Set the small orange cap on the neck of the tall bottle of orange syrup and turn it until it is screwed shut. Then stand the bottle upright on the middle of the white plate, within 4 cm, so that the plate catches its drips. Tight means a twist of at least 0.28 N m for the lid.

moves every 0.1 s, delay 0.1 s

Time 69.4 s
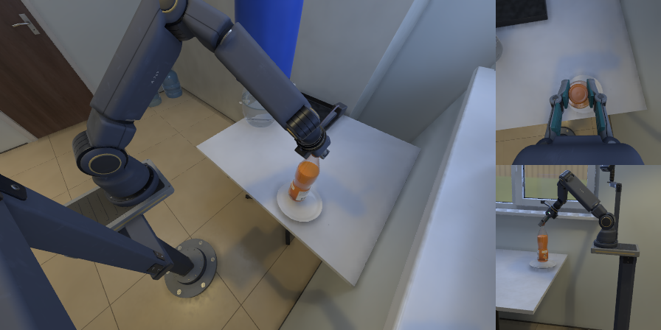C551 R556593339551577539561500421029e470514350

R509509492
R504509496
R501504498
hold
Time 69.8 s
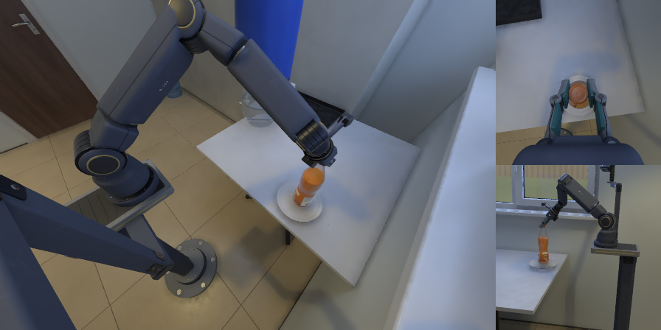C551 R559597337551576539561500421029e474517349

hold
hold
R499499500
R499501500
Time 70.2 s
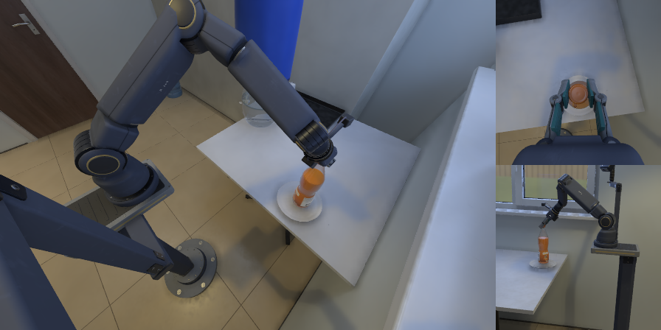C551 R559597337551576539561500420029e474518349

R500502499
R500503499
R500503499
R499503500
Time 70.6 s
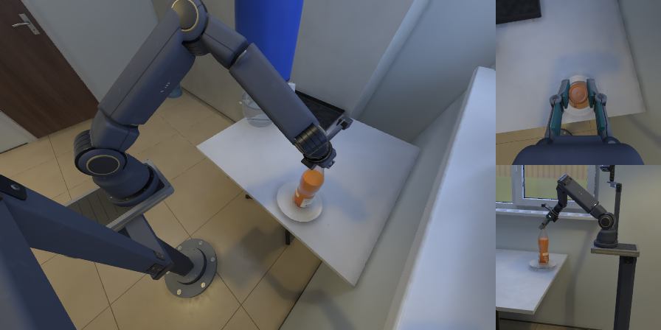C551 R559599337551576539561500421029e475518349

R499503499
R499504500
R500504500
R500503500
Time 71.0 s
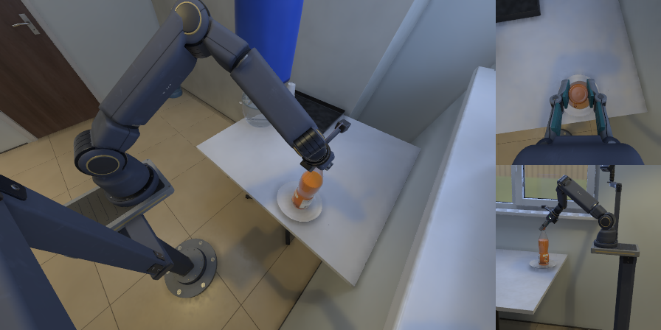C551 R559602337551576539561500420029e475519349

R499503499
R499505499
R500498500
hold
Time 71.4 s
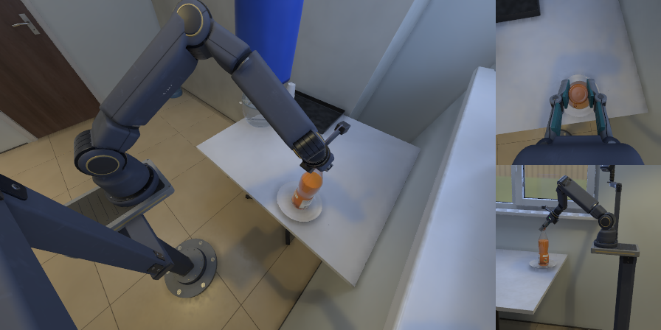C551 R559602336551576539561500421029e476520348

hold
hold
hold
hold
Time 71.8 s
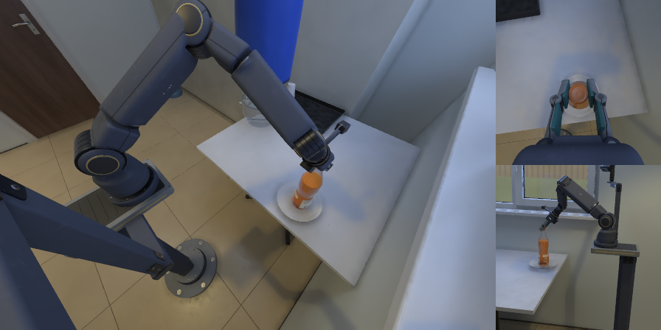C551 R559602337551576539561500420029e476520348

R500500500500500500527
hold
R499500500
hold
